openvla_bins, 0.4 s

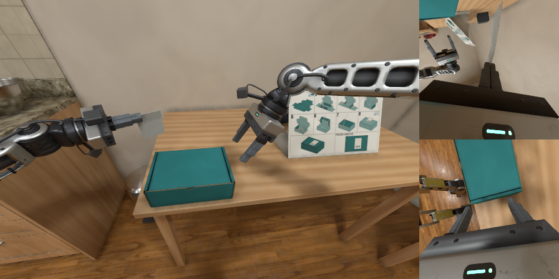R 91 23 412, -46 74 49, -8 -59 81, 80. L -215 -64 417, 82 -31 49, -52 -77 38, 0. Base. Head -7 36. Camera 1199, 0 -81 -59

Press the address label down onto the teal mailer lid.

95 114 137 133 150 89 6 197 145 118 136 169 171 0 128 128 128 128 128
